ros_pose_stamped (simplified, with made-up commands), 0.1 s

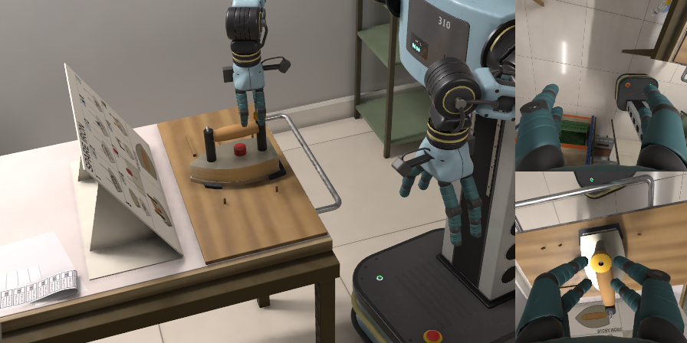R 467 -172 152, 0 0 -100, 32 95 0, 33, tips 19 -25 131, 19 25 131, -19 22 130, -19 -22 130. L 412 410 277, 0 0 -100, 0 -100 0, 112, tips 19 66 131, 19 -66 131, -19 -66 131, -19 66 131. Base. Camera 1034 1129 1057, -32 -73 -60, -90 44 -6
right_pose: {position: {x: 0.4671, y: -0.1722, z: 0.1522}, orientation: {x: -0.164, y: -0.986, z: -0.001, w: 0.001}}
right_gripper: {position: 0.0332}
right_thumb: {thumb_x: 0.0187, thumb_y: -0.0247, thumb_z: 0.1310}
right_index: {index_x: 0.0186, index_y: 0.0248, index_z: 0.1307}
right_middle: {middle_x: -0.0186, middle_y: 0.0218, middle_z: 0.1303}
right_ring: {ring_x: -0.0186, ring_y: -0.0215, ring_z: 0.1303}
left_pose: {position: {x: 0.4121, y: 0.4098, z: 0.2774}, orientation: {x: 1.000, y: 0.000, z: -0.001, w: 0.001}}
left_gripper: {position: 0.1117}
left_thumb: {thumb_x: 0.0186, thumb_y: 0.0661, thumb_z: 0.1311}
left_index: {index_x: 0.0186, index_y: -0.0661, index_z: 0.1310}
left_middle: {middle_x: -0.0186, middle_y: -0.0661, middle_z: 0.1310}
left_ring: {ring_x: -0.0186, ring_y: 0.0661, ring_z: 0.1310}
base: {forward: 0.0000, left: 0.0000, turn_left: 0.000}

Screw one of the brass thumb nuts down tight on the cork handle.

right_pose: {position: {x: 0.4675, y: -0.1643, z: 0.1527}, orientation: {x: 0.036, y: -0.999, z: -0.001, w: 0.002}}
right_gripper: {position: 0.0328}
right_thumb: {thumb_x: 0.0190, thumb_y: -0.0242, thumb_z: 0.1309}
right_index: {index_x: 0.0186, index_y: 0.0243, index_z: 0.1306}
right_middle: {middle_x: -0.0186, middle_y: 0.0237, middle_z: 0.1312}
right_ring: {ring_x: -0.0186, ring_y: -0.0246, ring_z: 0.1313}
left_pose: {position: {x: 0.4121, y: 0.4097, z: 0.2775}, orientation: {x: 1.000, y: 0.000, z: -0.001, w: 0.001}}
